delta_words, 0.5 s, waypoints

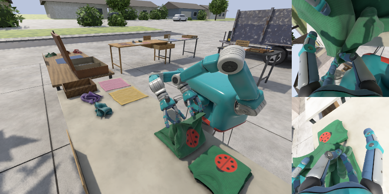R 150 442 541, 43 64 -64, -58 74 34, 0, tips 0 -5 124, 75 0 122, 0 8 123, -76 0 122. L 289 443 632, 44 64 -63, -58 74 34, 0, tips 0 5 122, 75 0 122, 0 -7 125, -83 0 119. Base. Camera 640, 0 49 87, 100 1 0

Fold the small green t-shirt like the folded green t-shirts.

R right 5 near 5 ccw 1t500520486i500500500m500474482r500500500 L right 5 up 1 near 2 ccw 1t500484490i500500500m500530478r498500499 B500500497
